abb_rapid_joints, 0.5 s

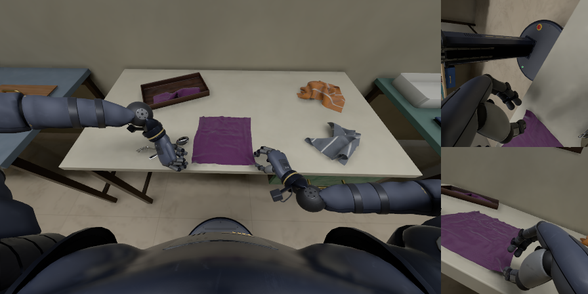R joints 57 68 -115 137 -46 -56 128, 390 -147 882, 42 43 -79, 87 6 49, 24, tips 15 27 124, 23 67 125, 6 66 125, -10 40 66, -21 39 59. L joints 99 51 -124 113 -56 56 21, 395 144 891, 26 -58 -77, 94 -4 35, 24, tips 15 -27 124, 23 -66 125, 6 -67 125, -10 -40 66, -21 -39 59. Torso joints 704. Base. Head 0 57. Camera 120 0 1402, 54 0 -84, 0 -100 0
T_ROB_R: MoveAbsJ [56.7,68.3,-115.3,137.1,-45.7,-55.8,128.2], vmax, fine, tool0;
T_ROB_R: g_MoveTo 23.9;
T_ROB_R: Set_thumb [14.8,27.4,124.4];
T_ROB_R: Set_index [23.4,66.5,125.0];
T_ROB_R: Set_middle [6.4,66.0,125.2];
T_ROB_R: Set_ring [-9.8,40.3,66.2];
T_ROB_R: Set_little [-21.3,38.7,59.4];
T_ROB_L: MoveAbsJ [99.1,51.3,-124.0,113.1,-56.2,55.6,21.3], vmax, fine, tool0;
T_ROB_L: g_MoveTo 24.1;
T_ROB_L: Set_thumb [15.0,-27.4,124.3];
T_ROB_L: Set_index [23.5,-66.3,125.4];
T_ROB_L: Set_middle [6.3,-66.7,125.4];
T_ROB_L: Set_ring [-9.7,-40.1,66.2];
T_ROB_L: Set_little [-21.4,-38.9,59.5];
Set_torso [704.2];
Set_base [0.0,0.0,0.0];
Set_head [0.0,57.3];

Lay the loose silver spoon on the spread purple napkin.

T_ROB_R: MoveAbsJ [61.5,81.4,-111.4,134.0,-55.3,-30.5,143.0], vmax, fine, tool0;
T_ROB_R: g_MoveTo 24.1;
T_ROB_R: Set_thumb [14.7,28.0,124.7];
T_ROB_R: Set_index [23.4,66.6,125.0];
T_ROB_R: Set_middle [6.2,65.3,125.3];
T_ROB_R: Set_ring [-9.9,40.6,65.7];
T_ROB_R: Set_little [-21.1,38.7,59.4];
T_ROB_L: MoveAbsJ [104.4,56.5,-121.6,113.8,-53.3,63.7,20.5], vmax, fine, tool0;
T_ROB_L: g_MoveTo 24.3;
T_ROB_L: Set_thumb [15.3,-26.8,124.5];
T_ROB_L: Set_index [23.5,-66.3,125.3];
T_ROB_L: Set_middle [6.3,-66.8,125.3];
T_ROB_L: Set_ring [-9.8,-40.8,65.8];
T_ROB_L: Set_little [-20.8,-39.1,59.2];
